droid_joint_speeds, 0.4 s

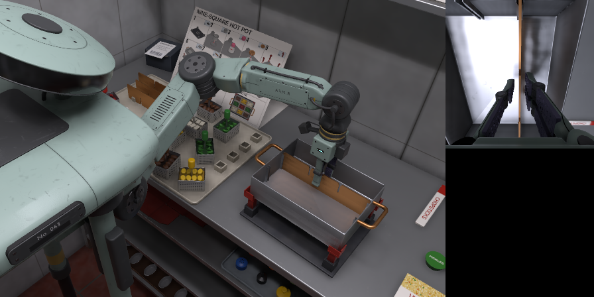R joints -12 112 83 92 -112 -96 10, 640 -311 139, 0 0 -100, 100 -3 0, 20. Torso joints 618. Base. Camera -165 -603 945, 59 45 -66, 64 -77 4

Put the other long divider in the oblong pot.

[-0.15, 0.16, -0.20, -0.11, -0.16, -0.21, 0.14, 0.83, 0.001, 0.000, 0.000, 0.000]
